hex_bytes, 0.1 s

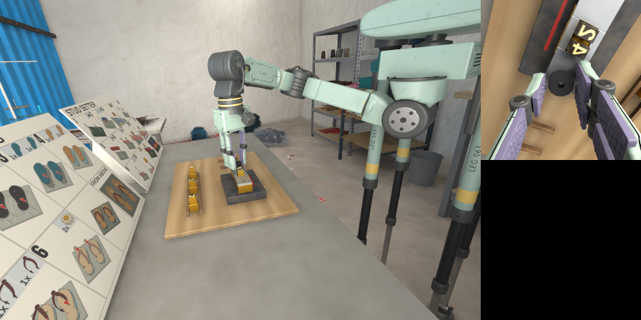R -34 245 612, 0 100 0, -81 0 -59, 31. Base. Camera 324, -3 37 93, 100 9 0

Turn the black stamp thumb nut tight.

800800800800800800BDE800800800
